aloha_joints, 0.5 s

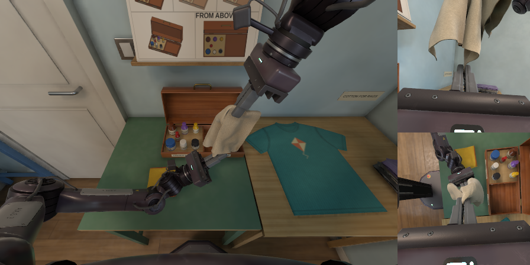R joints 145 45 -105 114 -71 52 82, 390 -86 1217, 0 38 -93, 100 0 0, 2. L joints 47 39 -105 105 49 29 56, 405 -78 1021, 28 -84 47, -95 -32 0, 2. Torso joints 721. Base. Head 0 48. Camera 134 0 1431, 67 0 -75, 0 -100 0
[0.828, 0.673, -1.826, 1.827, 0.859, 0.502, 0.970, 0.02, 2.531, 0.793, -1.836, 1.985, -1.231, 0.901, 1.426, 0.02, 0.721, 0.000, 0.000, 0.000, 0.000, 0.838]

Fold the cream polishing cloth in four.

[0.942, 0.765, -1.848, 1.896, 0.725, 0.467, 1.003, 0.00, 2.517, 0.836, -1.851, 2.006, -1.233, 0.874, 1.418, 0.04, 0.721, 0.000, 0.000, 0.000, 0.000, 0.838]
